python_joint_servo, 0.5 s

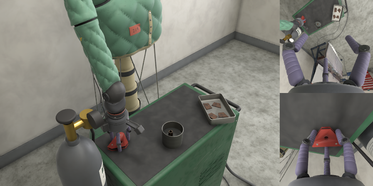R joints 34 48 50 53 -46 23 137, 462 -379 754, 0 0 -100, 77 -64 0, 57. L joints -33 49 -8 67 -17 83 37, 564 -90 1343, 0 0 -100, 0 100 0, 102. Torso joints 403. Camera 1037 -742 1510, -61 50 -61, 66 75 -4
right.servo_j([0.596, 0.844, 0.878, 0.921, -0.808, 0.407, 2.398])
right.gripper.move(0.057)
left.servo_j([-0.580, 0.852, -0.131, 1.169, -0.294, 1.454, 0.643])
left.gripper.move(0.102)
torso.move(0.403)

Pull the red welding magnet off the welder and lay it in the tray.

right.servo_j([0.589, 0.812, 0.864, 0.975, -0.823, 0.401, 2.421])
right.gripper.move(0.044)
left.servo_j([-0.580, 0.847, -0.131, 1.174, -0.294, 1.452, 0.643])
